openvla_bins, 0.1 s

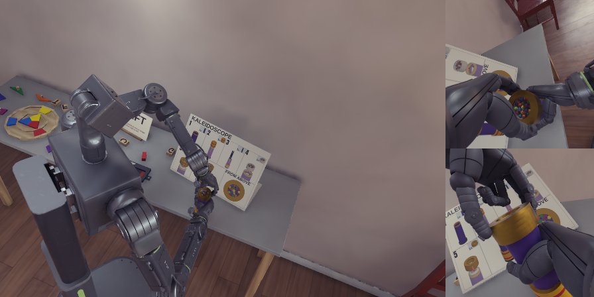R -97 207 1562, -44 -48 76, 90 -29 33, 8, tips 16 21 102, 16 45 103, 4 38 101, -10 43 102, -21 55 91. L -77 186 1494, -39 67 64, -91 -14 -40, 56, tips 13 -5 104, 20 -74 105, 5 -74 105, -8 -34 55, -18 -33 50. Base. Camera 2128, 14 -68 -72

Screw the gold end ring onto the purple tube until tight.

128 128 128 128 128 128 0 128 128 128 128 128 128 128 128 128 128 128 128 128 128 128 128 128 128 128 130 130 123 128 122 127 128 131 128 128 131 128 128 128 128 128 128 128 128 128 128
